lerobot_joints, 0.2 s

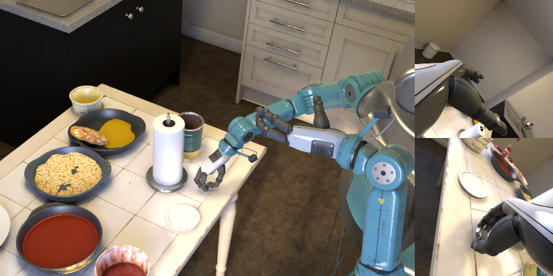R joints 2 52 -11 102 44 -47 9, 446 -388 769, 0 0 -100, 99 16 0, 26, tips 15 25 124, 21 67 125, 4 66 125. L joints 83 23 -15 112 70 -78 110, 469 63 1426, 0 -100 0, -99 0 12, 96, tips 15 12 123, 21 -106 124, 4 -106 125. Torso joints 305. Camera 900 816 2040, -26 -72 -64, -96 28 6
{"right_j1.pos": 1.7, "right_j2.pos": 52.0, "right_j3.pos": -10.5, "right_j4.pos": 102.2, "right_j5.pos": 43.5, "right_j6.pos": -47.5, "right_j7.pos": 9.4, "right_grip.pos": 28, "right_thumb_x.pos": 15.1, "right_thumb_y.pos": 24.6, "right_thumb_z.pos": 124.3, "right_index_x.pos": 21.5, "right_index_y.pos": 66.5, "right_index_z.pos": 125.3, "right_middle_x.pos": 4.0, "right_middle_y.pos": 65.6, "right_middle_z.pos": 124.7, "left_j1.pos": 83.0, "left_j2.pos": 22.9, "left_j3.pos": -14.6, "left_j4.pos": 112.3, "left_j5.pos": 69.6, "left_j6.pos": -78.4, "left_j7.pos": 109.9, "left_grip.pos": 100, "left_thumb_x.pos": 15.1, "left_thumb_y.pos": 11.9, "left_thumb_z.pos": 123.1, "left_index_x.pos": 21.2, "left_index_y.pos": -105.6, "left_index_z.pos": 124.3, "left_middle_x.pos": 4.1, "left_middle_y.pos": -106.1, "left_middle_z.pos": 125.3, "t1.pos": 304.9}

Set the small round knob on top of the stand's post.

{"right_j1.pos": 1.6, "right_j2.pos": 52.4, "right_j3.pos": -10.2, "right_j4.pos": 102.9, "right_j5.pos": 43.7, "right_j6.pos": -47.9, "right_j7.pos": 9.8, "right_grip.pos": 12, "right_thumb_x.pos": 15.4, "right_thumb_y.pos": 29.8, "right_thumb_z.pos": 123.1, "right_index_x.pos": 21.2, "right_index_y.pos": 63.0, "right_index_z.pos": 124.6, "right_middle_x.pos": 4.1, "right_middle_y.pos": 64.4, "right_middle_z.pos": 124.3, "left_j1.pos": 83.0, "left_j2.pos": 22.9, "left_j3.pos": -14.6, "left_j4.pos": 112.3, "left_j5.pos": 69.6, "left_j6.pos": -78.4, "left_j7.pos": 109.9, "left_grip.pos": 100, "left_thumb_x.pos": 15.1, "left_thumb_y.pos": 11.9, "left_thumb_z.pos": 123.1, "left_index_x.pos": 21.2, "left_index_y.pos": -105.6, "left_index_z.pos": 124.3, "left_middle_x.pos": 4.1, "left_middle_y.pos": -106.1, "left_middle_z.pos": 125.3, "t1.pos": 304.9}
